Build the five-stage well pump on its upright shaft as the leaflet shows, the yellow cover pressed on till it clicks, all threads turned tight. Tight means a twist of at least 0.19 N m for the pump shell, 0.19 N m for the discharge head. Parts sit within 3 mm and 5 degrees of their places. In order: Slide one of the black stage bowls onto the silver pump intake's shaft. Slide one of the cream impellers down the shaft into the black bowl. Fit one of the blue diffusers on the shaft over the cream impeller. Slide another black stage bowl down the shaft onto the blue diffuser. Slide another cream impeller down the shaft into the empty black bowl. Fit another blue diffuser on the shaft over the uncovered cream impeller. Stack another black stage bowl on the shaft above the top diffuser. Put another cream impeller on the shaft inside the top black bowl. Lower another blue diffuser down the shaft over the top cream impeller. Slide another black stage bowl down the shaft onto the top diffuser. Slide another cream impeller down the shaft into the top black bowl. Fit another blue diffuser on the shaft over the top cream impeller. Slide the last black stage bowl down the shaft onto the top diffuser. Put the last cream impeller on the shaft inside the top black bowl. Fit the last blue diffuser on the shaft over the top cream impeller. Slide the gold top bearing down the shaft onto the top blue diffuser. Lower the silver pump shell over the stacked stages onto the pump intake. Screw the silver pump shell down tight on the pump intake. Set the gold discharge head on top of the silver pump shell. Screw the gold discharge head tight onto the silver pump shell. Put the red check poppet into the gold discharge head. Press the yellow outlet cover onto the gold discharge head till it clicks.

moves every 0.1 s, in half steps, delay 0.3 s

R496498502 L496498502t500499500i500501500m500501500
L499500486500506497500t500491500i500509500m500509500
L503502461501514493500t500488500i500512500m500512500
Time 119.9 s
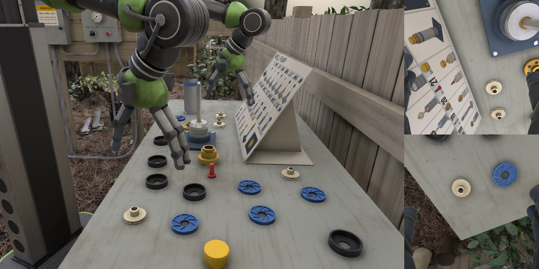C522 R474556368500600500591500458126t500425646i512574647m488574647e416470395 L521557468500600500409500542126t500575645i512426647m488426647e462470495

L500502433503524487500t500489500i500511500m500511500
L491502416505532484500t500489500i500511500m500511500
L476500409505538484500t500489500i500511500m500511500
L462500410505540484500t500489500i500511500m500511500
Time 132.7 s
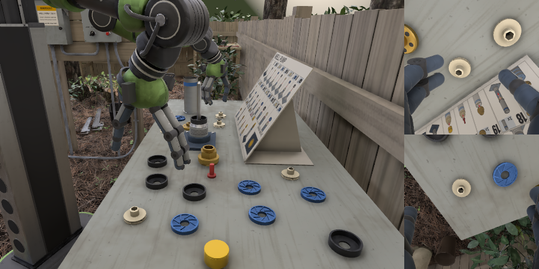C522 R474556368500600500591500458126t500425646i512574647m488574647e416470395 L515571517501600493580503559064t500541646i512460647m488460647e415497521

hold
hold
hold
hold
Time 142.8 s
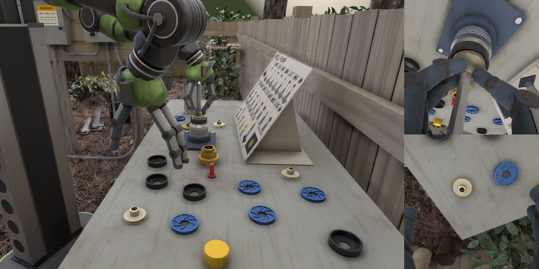C522 R473556368500600500591500458126t500425646i512574647m488574647e417469394 L498566465501595470594509532007t500509644i512487645m488483648e408497519

L497526500
L497530500
L497534500
L497538500
L497540500
L497544500
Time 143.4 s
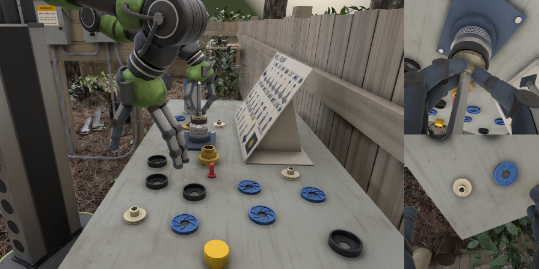C522 R473556368500600500591500458126t500425646i512574647m488574647e417469394 L498566465501595470595509531007t500509644i512486645m488483648e408497519

L497544500500502500500
L497542500
hold
hold
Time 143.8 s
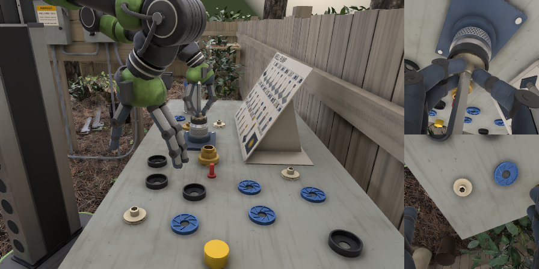C522 R473556368500600500591500458126t500425646i512574647m488574647e417469394 L498567465501595470595509531007t500509644i512486645m488483648e409497519

L496528502
L496520502
L496514502
L497508500
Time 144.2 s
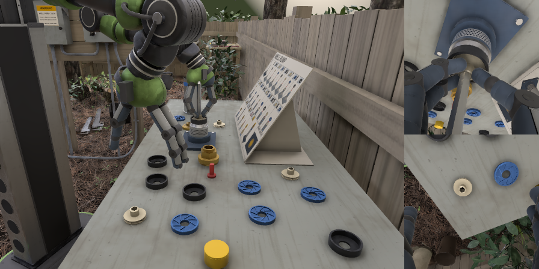C522 R473556368500600500591500458126t500425646i512574647m488574647e417469394 L498568465501595470595509530007t500509644i512486645m488483648e409497519

L497506500
hold
L497508500
Li500506499m500507498
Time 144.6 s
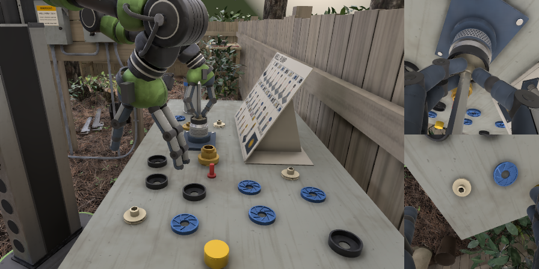C522 R474556368500600500591500458126t500425646i512574647m488574647e417469394 L498568465500595470595509530007t500509644i512487645m488483648e408497519

hold
Lt500496498i500504499m500505498
Lt500499499i500501500m500502499
L499506502t500501500i500499500m500499500
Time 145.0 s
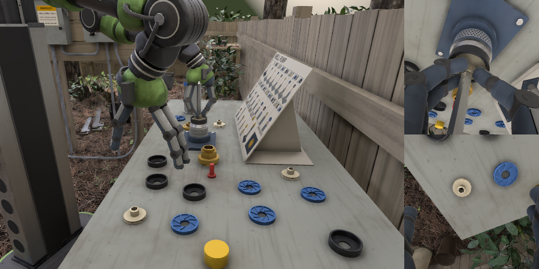C522 R474556368500600500591500458126t500425646i512574647m488574647e417470395 L498568465501595470595509530007t500510645i512487646m488484647e408497520

Lt500502500i500498500m500498500
L499498502t500504501i500496501m500497500
L497474500t500505501i500495501m500496500
L494448501500498500500t500518501i500485501m500488499
L482436506503490500500t500523500i500479501m500482499
L467444515506478499500t500527500i500475500m500477499
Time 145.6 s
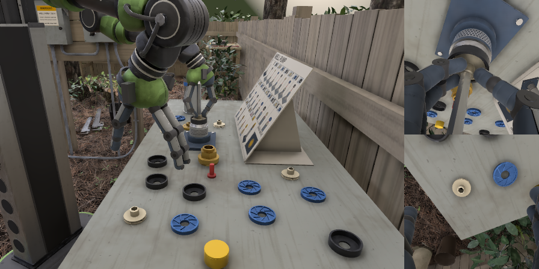C522 R474556368500600500591500458126t500425646i512574647m488574647e417470395 L498568465501595470595509530012t500512645i512485645m488480648e408497520

L451470525507468501500t500523500i500477500m500479500
L445496530509460502500i500486500m500488500
L441516535510458503500
L444524537510456503500
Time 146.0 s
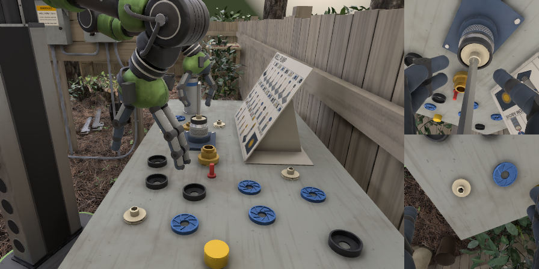C522 R474556368500600500591500458126t500425646i512574647m488574647e416470395 L495558466503596472592508538060t500538646i512462647m488460647e405497521

L449528544510456503500
L455528549509456505500
L460528555509456505500
L465528562508456506500
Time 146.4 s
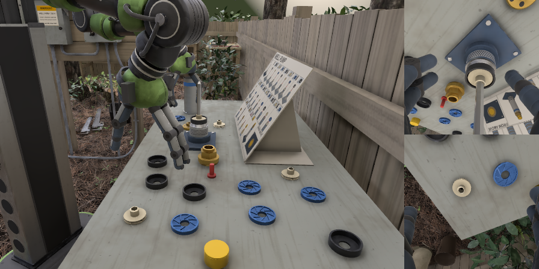C522 R474556368500600500591500458126t500425646i512574647m488574647e416470395 L485561472508597479579506561079t500549646i512452647m488452647e399497526

L473526571509456508500
L483524579509456508500
L489520586509456508500
L491520591508456509500
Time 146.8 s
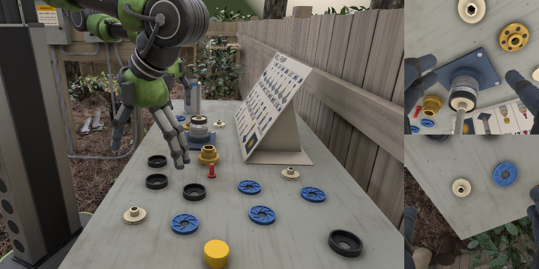C522 R474556368500600500591500458126t500425646i512574647m488574647e416470395 L479566482510599486560505580080t500549646i512452647m488452647e395497529

L494522593507456508500
L497524596507456508500
L499526597507456511500
L499528594507456511500
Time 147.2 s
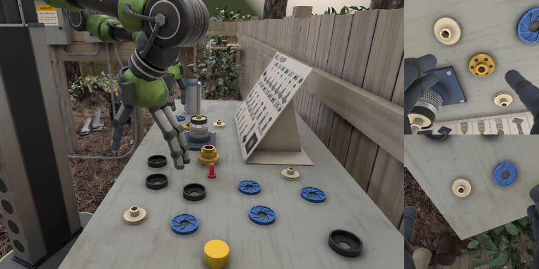C522 R474556368500600500591500458126t500425646i512574647m488574647e416470395 L477570497508599493536503593080t500549646i512452647m488452647e393497529

L497534583505462509500
L496540569504468508500
L496530543503480505500
hold
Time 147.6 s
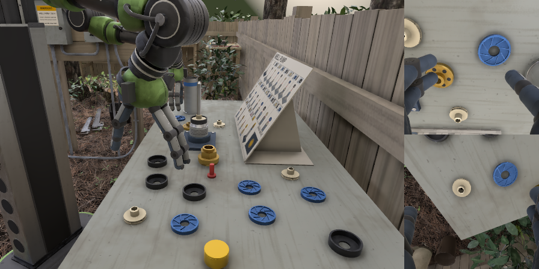C522 R474556368500600500591500458126t500425646i512574647m488574647e416470395 L477574514503600498510502599080t500549646i512452647m488452647e394497526

hold
L499498502500500500500
hold
hold
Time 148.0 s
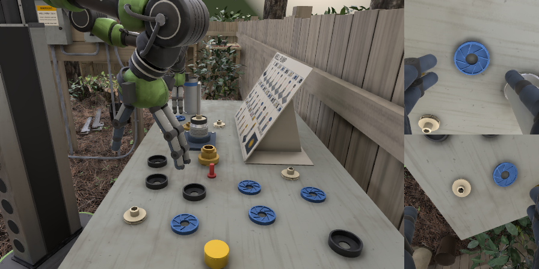C522 R474556368500600500591500458126t500425646i512574647m488574647e416470395 L476579521500600500499500600080t500549646i512452647m488452647e396497524

L497516500t500496500i500504500m500503500
L497530500t500489500i500511500m500511500
L497538500t500496500i500503500m500503500
L497536500t500498500i500502500m500501500
L497532500t500499500i500501500m500501500
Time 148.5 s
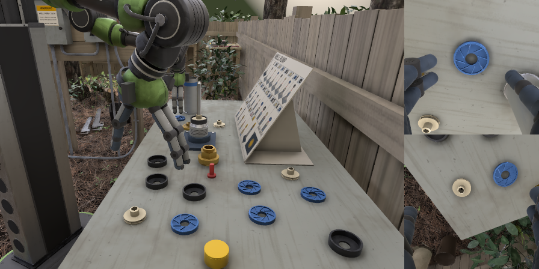C522 R474556368500600500591500458126t500425646i512574647m488574647e416470395 L476579521500600499499501600079t500549646i512452647m488452647e397497524

L497526500498498499500t500492499i500506499m500506499
L499518502t500497500i500503500m500503500
L499512502t500498500i500502500m500502500
Li500501500m500502500
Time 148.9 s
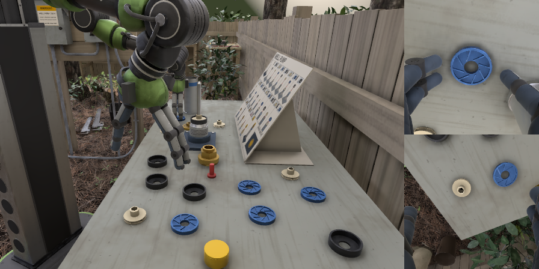C522 R474556368500600500591500458126t500425646i512574647m488574647e416470395 L476586521500600500499500600068t500543646i512458647m488457647e399497524

hold
hold
hold
Lt500495500i500505500m500505500
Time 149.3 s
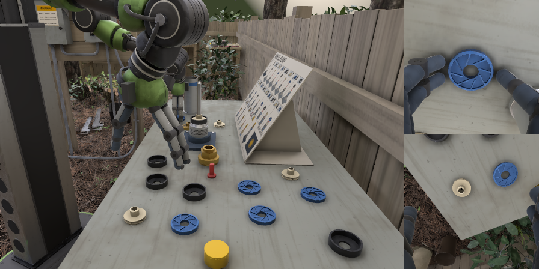C522 R474556368500600500591500458126t500425646i512574647m488574647e416470395 L476589521500600499498501600060t500538645i512462646m488461647e400497524

hold
Li500505500m500505500
Lt500495500i500505500m500505500
Lt500495500i500505500m500505500
Li500505500m500505500
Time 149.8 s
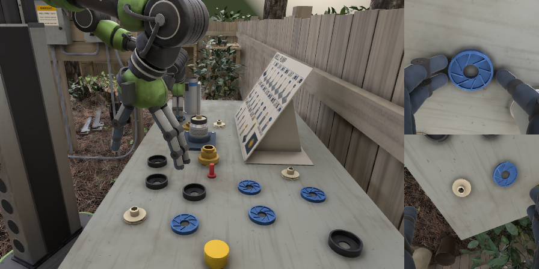C522 R474556368500600500591500458126t500425646i512574647m488574647e417470395 L476589521500600499498501600055t500537645i512465646m488465647e400497523

Lt500499500i500505500m500505500
Lt500497500i500502500m500502500
Lt500491498i500505499m500505499
Lt500485497i500508498m500509498
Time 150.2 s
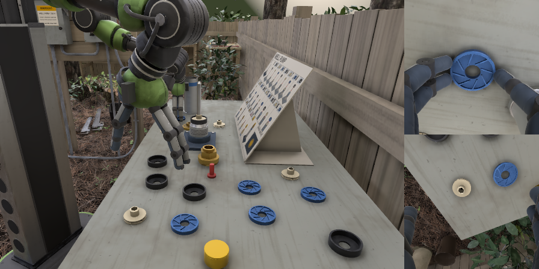C522 R474556368500600500591500458126t500425646i512574647m488574647e417470395 L476589521500600499498501600048t500535645i512471647m488470647e400497523

Lt500484497i500510498m500510498
Lt500485497i500511498m500511498
Lm500512497
Li500512497
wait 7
Lt500487498i500510498m500510498
L497500500t500490498i500508498m500508498
L497498500t500492499i500507499m500507499
Lt500493499i500506499m500506499
L499494502t500494499i500505499m500505499
L499490502
L497482500t500495499
L495476496i500504499m500504499
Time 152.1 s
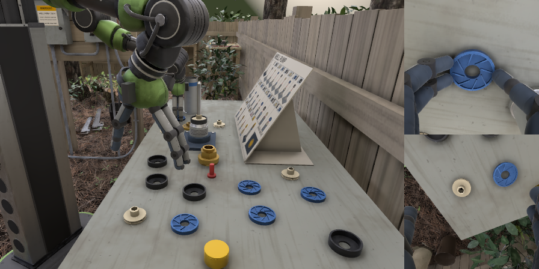C522 R474556368500600500591500458126t500425646i512574647m488574647e416470395 L476589521500600499498501600045t500533645i512471646m488471647e400497524

L494466485500504500500
L493460471500508500500
L492450450500512500500
L491444428500518500500
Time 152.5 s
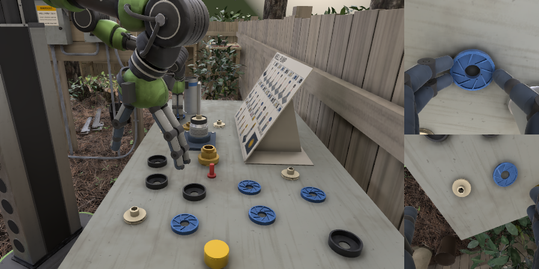C522 R474556368500600500591500458126t500425646i512574647m488574647e416470395 L476587521500600499498501600046t500534645i512471646m488471647e398497524

L495436411500524500500
L500430402500528500500t500496500
L510424402500532500500
L521418407497536500500
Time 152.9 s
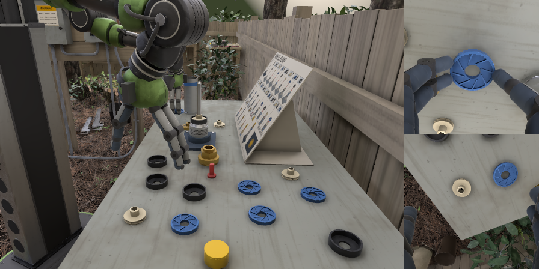C522 R474556368500600500591500458126t500425646i512574647m488574647e416470395 L475579515500600499503501600046t500534645i512470646m488470647e396497525

L536412421497538500500t500495499m500503499
L550408432497538500500
L559406443500538500500
L567408446500538500500
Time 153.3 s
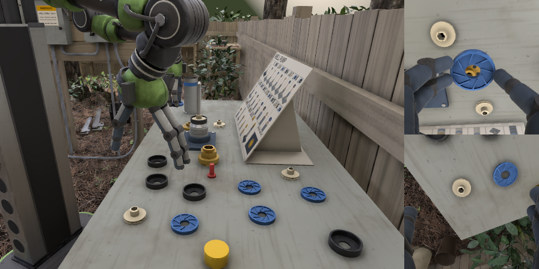C522 R474556368500600500591500458126t500425646i512574647m488574647e416470395 L477565497501600500523500597046t500534646i512471646m488471646e399497525

L565412442500540500500
L561418431500542500500
L545430418500540500500
L533446411498538499500
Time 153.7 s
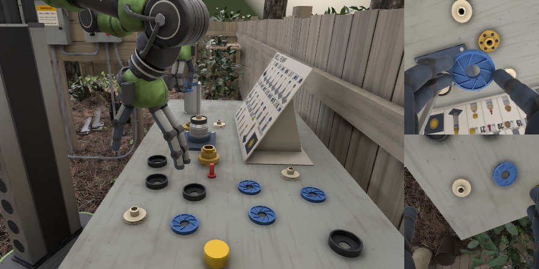C522 R474556368500600500591500458126t500425646i512574647m488574647e416470395 L486549485500600499545501589046t500534645i512471646m488470646e407497519

L517472419498530499500
L509492435498522499500
L500502462
L498502483497506500500
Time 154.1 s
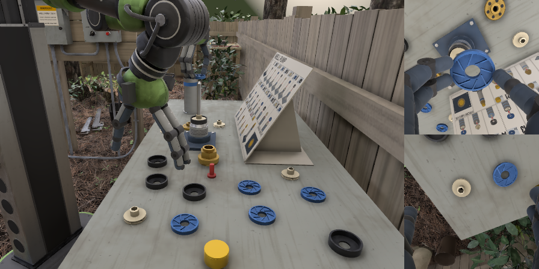C522 R474556368500600500591500458126t500425646i512574647m488574647e416470395 L496537472499600499565501576046t500534645i512471646m488470646e417496511

hold
L499500502
L499500502500500500500
L499500502
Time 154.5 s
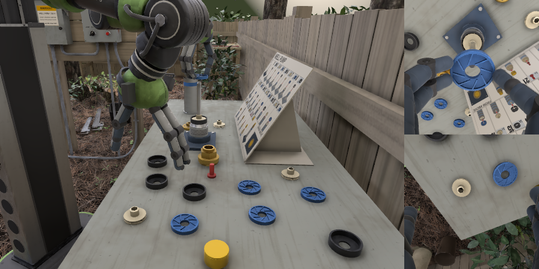C522 R474556368500600500591500458126t500425646i512574647m488574647e416470395 L497536463500600499572501569046t500534645i512471646m488470646e420495508

L499500502
L497506503504500498500
L497514503507500498500
L497530503
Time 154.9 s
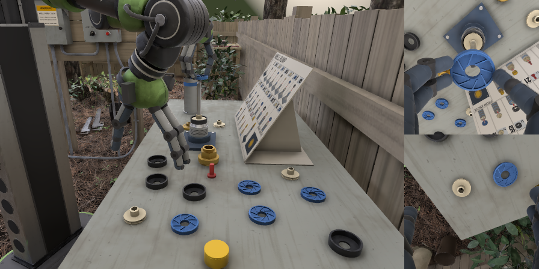C522 R474556368500600500591500458126t500425646i512574647m488574647e416470395 L497536463499600498573502568046t500534645i512471646m488470646e420495508

L499546502
L499572502499500502500
L499594502496500505500
L500608503495500506500
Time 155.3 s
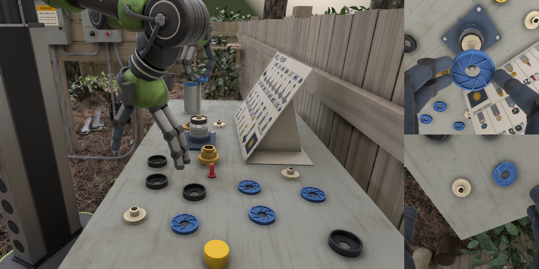C522 R474556368500600500591500458126t500425646i512574647m488574647e416470395 L497539463500600501573499568046t500534645i512471646m488470646e420495507

L500608503492500507500
L499580504490500510500
L499548504488500511500
L500526503491500508500
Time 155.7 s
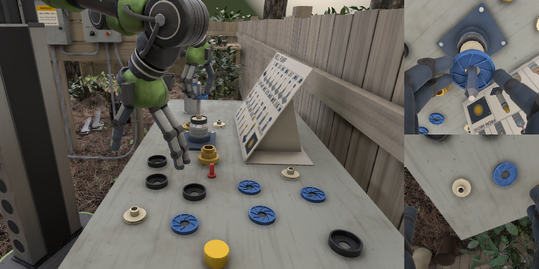C522 R474556368500600500591500458126t500425646i512574647m488574647e416470395 L497554463498600500573502568046t500534645i512471646m488470646e420495508

L500520503
L497514503
hold
hold
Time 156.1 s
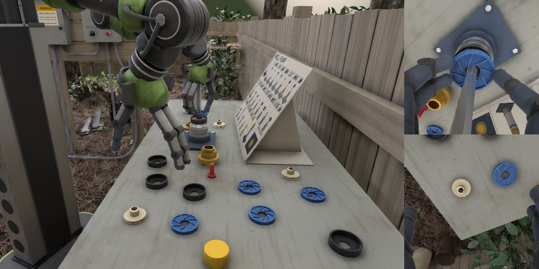C522 R474556368500600500591500458126t500425646i512574647m488574647e416470395 L497565463492600495573509568046t500534645i512471646m488470646e422494508

L499502502500500500500
hold
hold
hold
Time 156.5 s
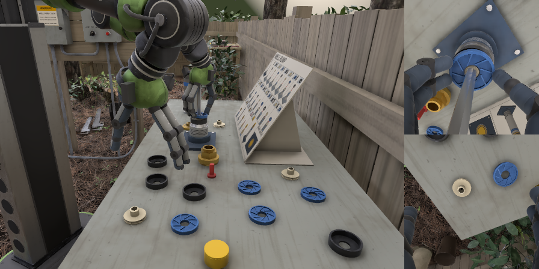C522 R474556368500600500591500458126t500425646i512574647m488574647e416470395 L497566463491599493573511568046t500533645i512470646m488470646e422494508

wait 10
Lt500498500i500502500m500502500
Lt500499500i500501500m500501500
L497498500t500502500i500499500m500498500
L497492500t500503500i500497500m500497500
L497472500t500504500i500496500m500496500
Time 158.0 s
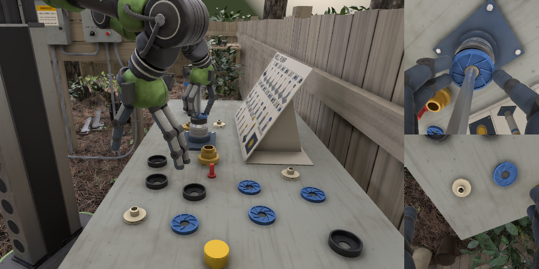C522 R474556368500600500591500458126t500425646i512574647m488574647e416470395 L497567463491599493572512568047t500533645i512470646m488470646e422494508

L497448497t500508500i500491500m500492500
L494438479503502497500t500511500i500487500m500487500
L487444456503506497500i500489500
L474478427504508495500
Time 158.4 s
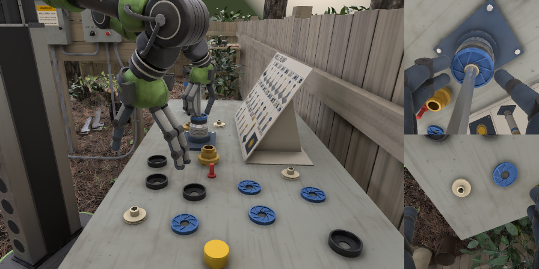C522 R474556368500600500591500458126t500425646i512574647m488574647e416470395 L497565463491599493572512568052t500536645i512467646m488467646e422494508

L462514410505510494500
L446540405505510494500
L432548409503510493500
L420548417502510494500
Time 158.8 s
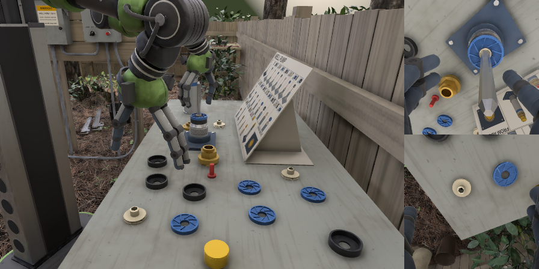C522 R474556368500600500591500458126t500425646i512574647m488574647e416470395 L496557457492600494574509566074t500546645i512455647m488455646e422494506

L415548424502508494500
L414550428504508495500
L422554431502506494500
L437556444501506496500
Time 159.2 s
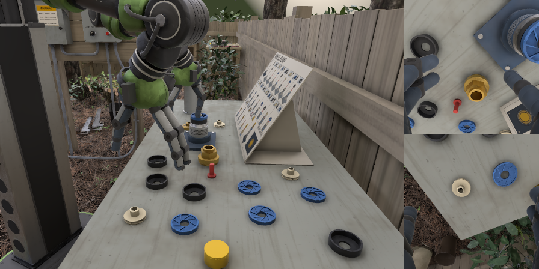C522 R474556368500600500591500458126t500425646i512574647m488574647e416470395 L485564441497600498579504562076t500547645i512454647m488454646e421492499

L456552459
L475536477500502500500
hold
hold
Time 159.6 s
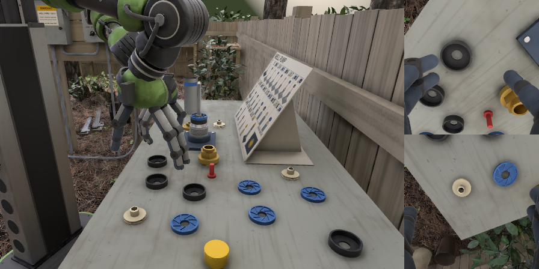C522 R474556368500600500591500458126t500425646i512574647m488574647e416470395 L472574428500600500581500558076t500547645i512454647m488454646e419490491

hold
hold
hold
L499518502t500495500i500504500m500505500
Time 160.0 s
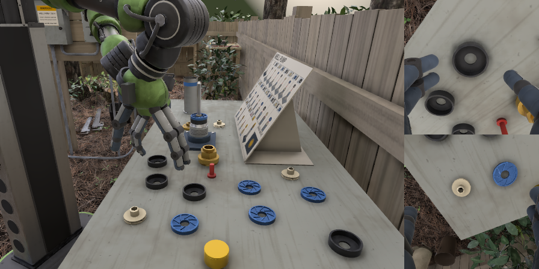C522 R474556367500600500591500458126t500425646i512574647m488574647e416470395 L469579425500600501582499558076t500547645i512454647m488454646e420488486

L497536500i500505500
L497544500t500495500i500505500m500505500
L500540500t500495500i500505500m500505500
L500530500t500495500i500505500m500505500
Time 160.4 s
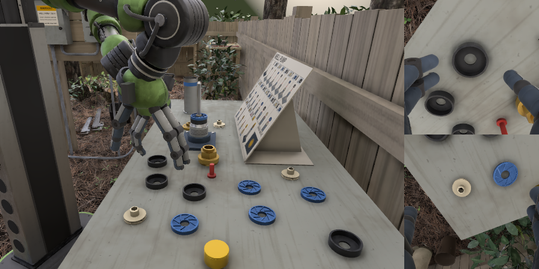C522 R474556368500600500591500458126t500425646i512574647m488574647e416470395 L469579425500600500582500558074t500546645i512455647m488455646e420488486

L499520502t500495500i500505500m500505500
L497510503t500495500i500505500m500505500
Lt500495500i500505500m500505500
Lt500495500i500505500m500505500
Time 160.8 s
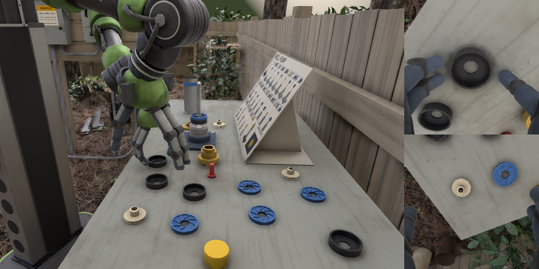C522 R474556368500600500591500458126t500425646i512574647m488574647e416470395 L469587425500600501582500558061t500539645i512461647m488461646e422485481

Lt500495500i500505500m500505500
Lt500500501i500505500m500500501
Lt500499500i500501500m500501500
Lt500495499i500503499m500504499
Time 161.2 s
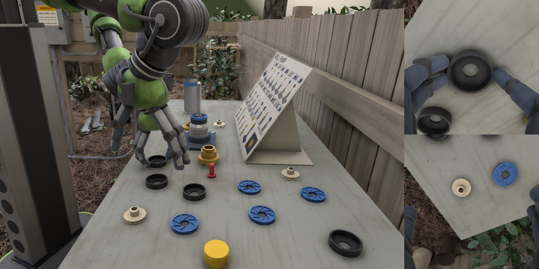C522 R474556368500600500591500458126t500425646i512574647m488574647e416470395 L469588425500600500582500558049t500533645i512467647m488467646e423484480

L499496502t500490498i500505499m500507499
L500482503t500489497i500507498m500507498
L501464506m500507499
L507442516t500490498i500508499m500509499
L516426528i500509499
L529410547m500509498
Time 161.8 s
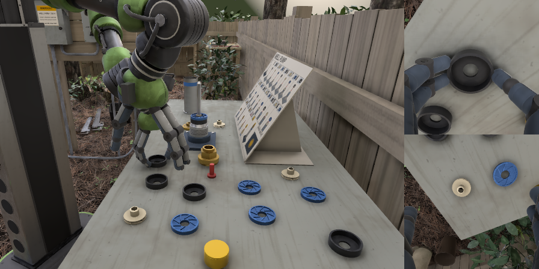C522 R474556368500600500591500458126t500425646i512574647m488574647e416470395 L469587425500600500582500558047t500532645i512468646m488468647e423485480

L539398560
L544392569
L544388569
L544388569
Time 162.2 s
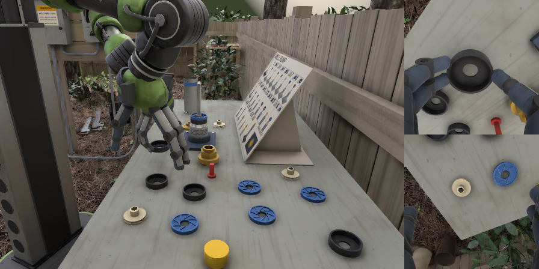C522 R474556368500600500591500458126t500425646i512574647m488574647e416470395 L471576428500600500582500558046t500531645i512468647m488468647e419490490

L546388568
L549392570
L553398574
L558414581
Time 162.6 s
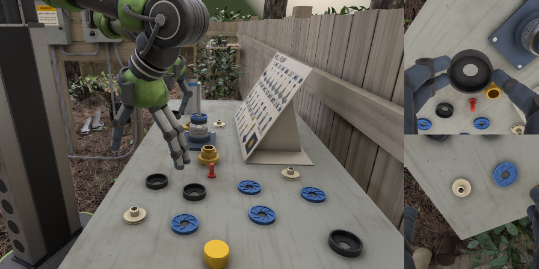C522 R474556368500600500591500458126t500425646i512574647m488574647e416470395 L479557440500600500582500558046t500532645i512469647m488468646e417494502

L561434583
L553466574
L542492557
L524504534
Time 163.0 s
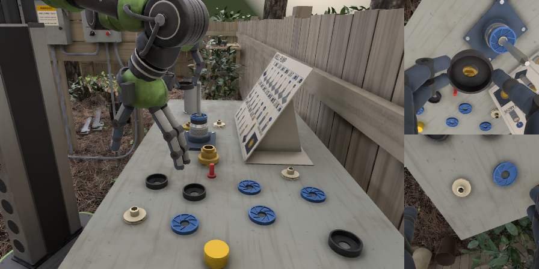C522 R474556368500600500591500458126t500425646i512574647m488574647e416470395 L489539452500600500582500558046t500532645i512469647m488468646e417495507

hold
L501500506
hold
hold
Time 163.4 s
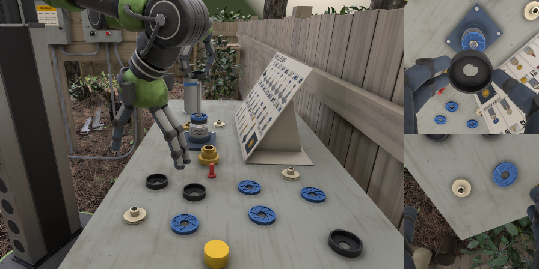C522 R474556368500600500591500458126t500425646i512574647m488574647e416470395 L497535463500600500582500558046t500532645i512469647m488468646e418495509

L500508500
L500518500499500502500
L500534500
L499548502
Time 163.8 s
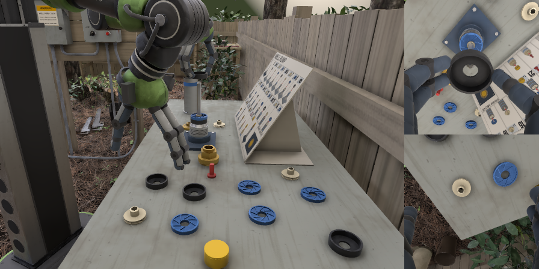C522 R474556368500600500591500458126t500425646i512574647m488574647e416470395 L497535464500600500582500558046t500532645i512469647m488468646e418495509

L499574502
L499596502
L497610500
L497610500
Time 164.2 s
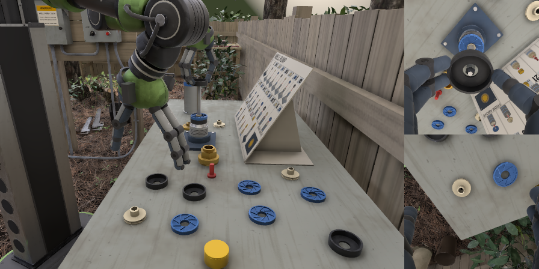C522 R474556368500600500591500458126t500425646i512574647m488574647e416470395 L497542464499600500582501558046t500532645i512469647m488468646e418495509

L497582500
L499550502
L499520502
hold
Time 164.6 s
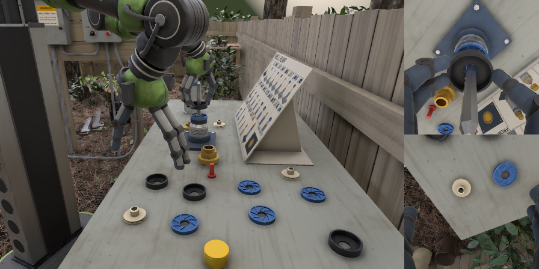C522 R474556368500600500591500458126t500425646i512574647m488574647e416470395 L497559464499600500582501558046t500532645i512469647m488468646e418495510

hold
hold
hold
Lt500493499i500506499m500506499
